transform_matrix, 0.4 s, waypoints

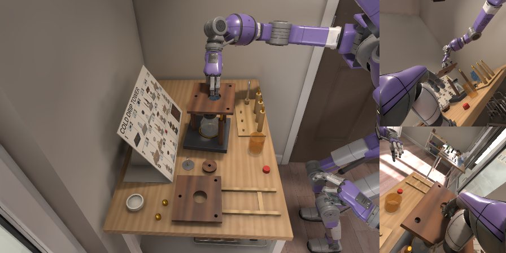R 632 -74 237, 0 0 -100, 11 99 0, 60, tips 15 8 125, 23 82 125, 7 83 125, -10 42 56. L 294 283 95, 58 -53 -62, -46 42 -78, 73, tips 15 -3 125, 24 -91 126, 6 -90 125, -10 -40 66. Base. Camera 644 781 827, 9 -73 -68, -100 -7 -5
right matrix: -0.994 0.110 -0.001 0.632 0.110 0.994 0.004 -0.074 0.001 0.004 -1.000 0.237; gripper: 0.060; thumb: 0.015 0.008 0.125; index: 0.023 0.082 0.125; middle: 0.007 0.083 0.125; ring: -0.010 0.042 0.056
left matrix: -0.675 -0.461 0.576 0.294 -0.738 0.419 -0.529 0.283 0.002 -0.782 -0.623 0.095; gripper: 0.073; thumb: 0.015 -0.003 0.125; index: 0.024 -0.091 0.126; middle: 0.006 -0.090 0.125; ring: -0.010 -0.040 0.066
base: 0.000 0.000 0.000

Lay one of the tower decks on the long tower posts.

right matrix: -0.993 0.119 0.001 0.649 0.119 0.993 0.002 -0.108 0.000 0.002 -1.000 0.214; gripper: 0.045; thumb: 0.016 0.029 0.123; index: 0.022 0.072 0.125; middle: 0.006 0.072 0.123
left matrix: -0.675 -0.460 0.576 0.294 -0.738 0.419 -0.529 0.283 0.002 -0.783 -0.623 0.095
